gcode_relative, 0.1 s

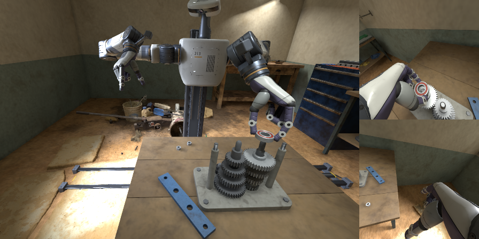R 461 -357 224, 20 28 -94, 82 -57 0, 72, tips 15 -12 123, 15 106 124, 7 44 75, -10 40 66, -22 39 60. L 798 30 196, 28 -19 -94, -57 -82 0, 23, tips 15 -20 124, 16 -70 126, 7 -45 63, -10 -43 56, -22 -42 51. Base. Camera 1124 -206 386, -90 6 -43, 5 100 3

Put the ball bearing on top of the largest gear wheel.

T2 G91 G1 X0.3 Y0.7 Z-3.5 A0.0 B0.0 C0.0 S8.4
